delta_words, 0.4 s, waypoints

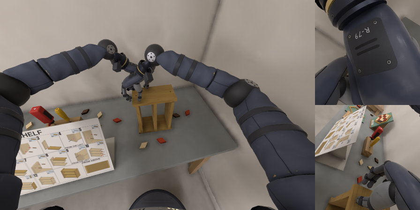R -111 371 388, 1 100 0, -100 1 1, 26, tips 19 23 126, 24 65 125, 6 65 125, -10 40 66, -22 39 59. L -90 371 478, 1 100 0, -94 1 -33, 50, tips 13 -10 126, 26 -80 128, 7 -70 127, -10 -40 66, -21 -39 60. Base. Head 0 47. Camera 669, 0 73 68, 100 0 0

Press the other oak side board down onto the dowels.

R right 87 up 10 away 12 tipleft 1 close 5t496505498i500501500m500500500r500500500l500501499 L right 87 up 10 away 11 tipaway 0 close 29t502481499i498515498m499504499r500500500l500500499 B500500500
